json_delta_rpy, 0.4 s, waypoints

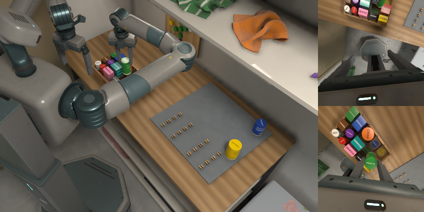R 522 -75 210, 0 -1 -100, 32 -95 1, 46. L 284 12 339, 0 0 -100, 0 -100 0, 128. Base. Camera -333 -711 1177, 55 28 -79, 46 -89 0

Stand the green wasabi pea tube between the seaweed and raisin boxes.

{"right": {"position": {"x": 0.2, "y": 25.5, "z": -0.3}, "rotation": {"roll": 0.3, "pitch": 0.2, "yaw": 3.5}, "grip": 0.33}, "left": {"position": {"x": -0.2, "y": -0.1, "z": 0.1}, "rotation": {"roll": -0.1, "pitch": 0.0, "yaw": 0.0}}, "base": {"forward": 0.1, "left": 0.0, "turn_left": 0.0}}
